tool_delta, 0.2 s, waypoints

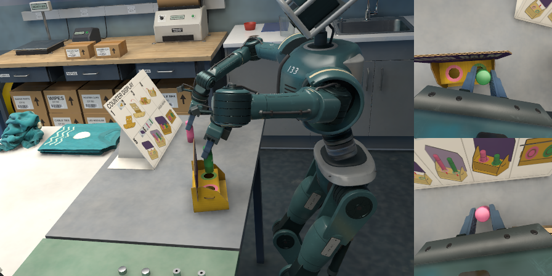R -142 706 1564, -42 91 2, 6 1 100, 29. L -61 640 1195, -42 90 11, 25 0 97, 29. Base. Camera 781, -4 44 90, 100 9 0

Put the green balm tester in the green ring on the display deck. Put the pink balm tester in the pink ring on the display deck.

R500500500500500500496 L500499501500500500496 B500500500
